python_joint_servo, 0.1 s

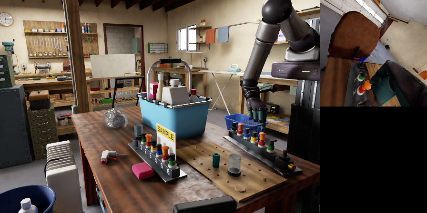R joints -14 74 -30 124 -58 -84 9, 381 61 128, 9 24 -97, 57 78 25, 0, tips 21 44 80, 17 48 125, 6 44 75, -10 40 66, -22 39 60. Torso joints 845. Base. Camera 1165 652 435, -44 -87 -22, -89 45 -3
arm.servo_j([-0.251, 1.295, -0.524, 2.157, -1.014, -1.460, 0.157])
arm.gripper.move(0.000)
arm.move_thumb(0.021, 0.044, 0.080)
arm.move_index(0.017, 0.048, 0.125)
arm.move_middle(0.006, 0.044, 0.075)
arm.move_ring(-0.010, 0.040, 0.066)
arm.move_little(-0.022, 0.039, 0.060)
torso.move(0.845)
base.move(0.000, 0.000, 0.000)

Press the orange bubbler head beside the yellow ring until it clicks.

arm.servo_j([-0.248, 1.304, -0.521, 2.154, -1.011, -1.462, 0.151])
arm.move_little(-0.022, 0.039, 0.059)
